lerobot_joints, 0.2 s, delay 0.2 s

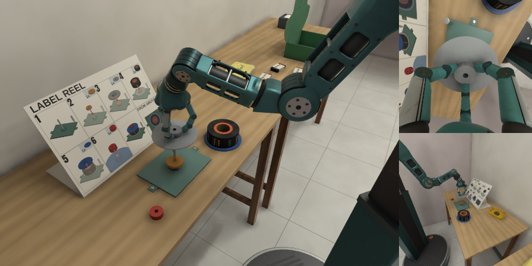R joints -56 18 89 -22 -74 -146, 373 356 157, 0 0 -100, -93 -36 0, 39, tips 0 -28 151, 24 14 151, -24 14 151. Torso joints 821. Base. Camera -298 531 687, 73 -28 -62, -35 -94 1
{"j1.pos": -55.5, "j2.pos": 18.3, "j3.pos": 89.5, "j4.pos": -22.4, "j5.pos": -74.2, "j6.pos": -145.9, "grip.pos": 26, "thumb_x.pos": 0.0, "thumb_y.pos": -27.5, "thumb_z.pos": 151.0, "index_x.pos": 23.9, "index_y.pos": 13.8, "index_z.pos": 150.9, "middle_x.pos": -24.1, "middle_y.pos": 13.9, "middle_z.pos": 151.2, "t1.pos": 820.7, "forward.pos": 0.0, "left.pos": 0.0, "turn_left.pos": 0.0}

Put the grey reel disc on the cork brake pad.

{"j1.pos": -56.2, "j2.pos": 18.5, "j3.pos": 86.6, "j4.pos": -22.9, "j5.pos": -71.7, "j6.pos": -144.3, "grip.pos": 16, "thumb_x.pos": 0.0, "thumb_y.pos": -6.5, "thumb_z.pos": 142.0, "index_x.pos": -3.5, "index_y.pos": -2.3, "index_z.pos": 135.0, "middle_x.pos": 4.2, "middle_y.pos": -2.7, "middle_z.pos": 134.8, "t1.pos": 820.7, "forward.pos": 0.0, "left.pos": 0.0, "turn_left.pos": 0.0}
